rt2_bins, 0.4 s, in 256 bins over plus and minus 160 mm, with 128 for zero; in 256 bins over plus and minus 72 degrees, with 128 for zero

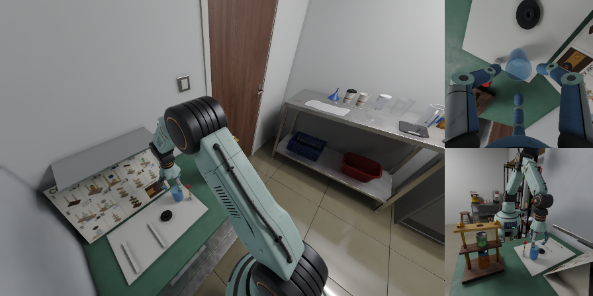R 545 32 145, 1 0 -100, 99 14 1, 69, tips 0 -42 147, 37 21 147, -37 21 147. Base. Camera 32 154 781, 58 -51 -64, -66 -75 0

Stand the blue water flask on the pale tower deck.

0 127 128 124 128 128 128 132 128 128 128 128 128 128 128 128 128 128 128 128
